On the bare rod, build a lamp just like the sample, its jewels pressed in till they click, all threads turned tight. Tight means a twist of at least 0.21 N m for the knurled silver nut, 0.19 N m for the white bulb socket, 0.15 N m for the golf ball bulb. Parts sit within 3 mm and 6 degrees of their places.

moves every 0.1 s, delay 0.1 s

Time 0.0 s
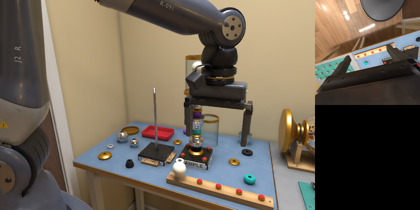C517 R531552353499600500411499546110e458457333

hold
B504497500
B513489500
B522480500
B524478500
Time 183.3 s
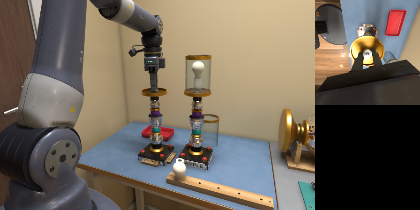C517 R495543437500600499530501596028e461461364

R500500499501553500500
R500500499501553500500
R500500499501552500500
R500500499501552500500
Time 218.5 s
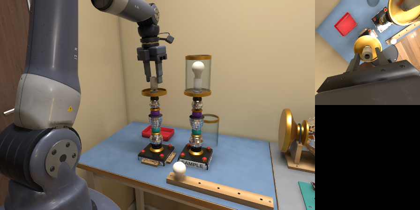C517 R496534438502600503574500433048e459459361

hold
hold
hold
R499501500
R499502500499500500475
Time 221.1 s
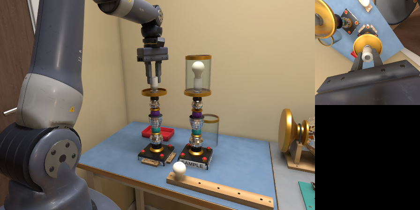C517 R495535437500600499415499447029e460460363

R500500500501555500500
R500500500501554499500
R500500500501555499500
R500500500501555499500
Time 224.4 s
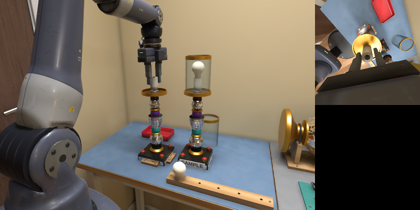C517 R495535437500600500549500587038e460460362

R500500499499441500500
R500499499499442500500
R500499499500440500500
R500499499500441500500
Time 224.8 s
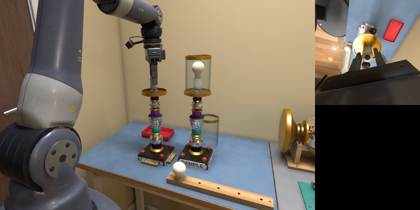C517 R495535437500600500463500593038e460460362

R500499499499442500500
R500499499499442499500
R500500499500442499500
R500500499500441500500
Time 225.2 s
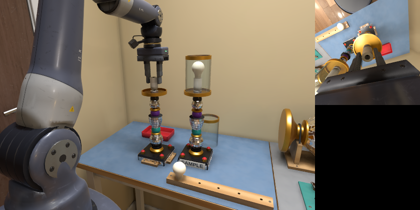C517 R495535437500600500405500530038e460460362

R500499499499441500500
R500499500499441499500
R500499499500441499500
R500500499500442500500
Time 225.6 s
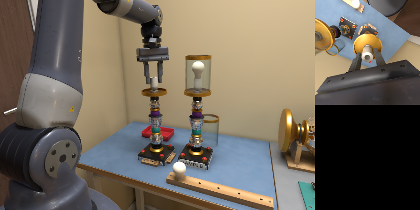C517 R495535438500600500416500445038e460460362

R500500499499441500500
R500500499499441499500
R500499499500441499500
R500499499500442500500
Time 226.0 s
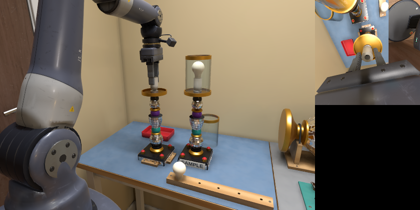C517 R495535437500600500490500401038e460460362

R500499499499441500500
R500499499499442500500
R500499499500455500462
R500500499500478500500
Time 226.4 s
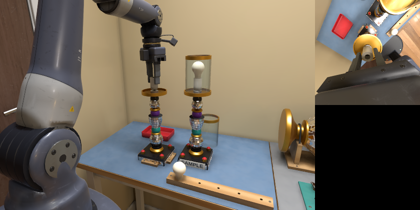C517 R495535437500600500562500422038e460460362

hold
hold
hold
hold
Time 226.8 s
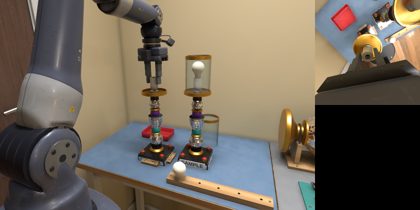C517 R495535437500600500576500435034e460460362

hold
hold
hold
hold
R500499500501523500500
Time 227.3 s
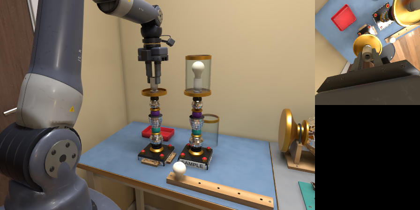C517 R495535437500600500576500435029e460460362

R500499500501546500500
R500499500501554500500
R500499499501554500500
R500499499501555500500
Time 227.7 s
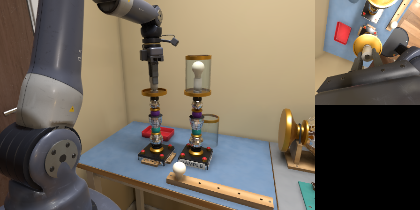C517 R495535437500600499512499401029e460460362

R500499499501554500500
R500499499502555500500
R500499499502555500500
R500499499502555500500
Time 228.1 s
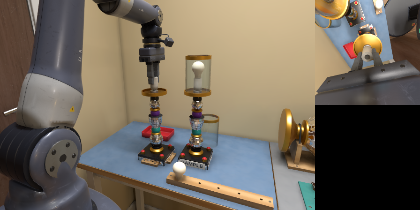C517 R495535437499600499435499424029e460460363

R500499499502554499500
R500499499502554499500
R500500499502554499500
R500500499501555499500
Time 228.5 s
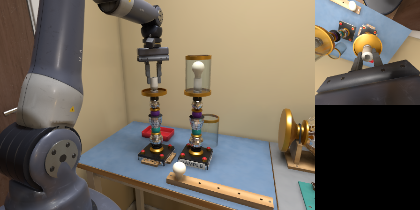C517 R495535437499600499400499496029e460460363

R500500499501554499500
R500500499501554499500
R500499499501555499500
R499499498501554499500
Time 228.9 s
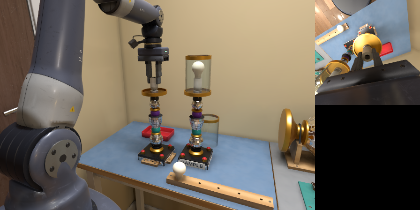C517 R495535438499600499422499563029e460460363

R499499498501554499500
R499500499501554499500
R499500499501555499500
R499500499501555499500
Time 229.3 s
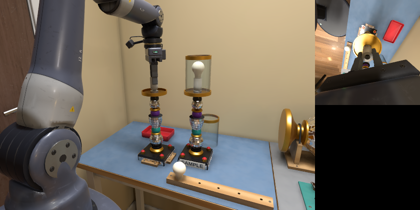C517 R495535437499600500492500600029e460460362

R499500499501555499500
R499500499501555499500
R499500499501554499500
R499500499501554499500
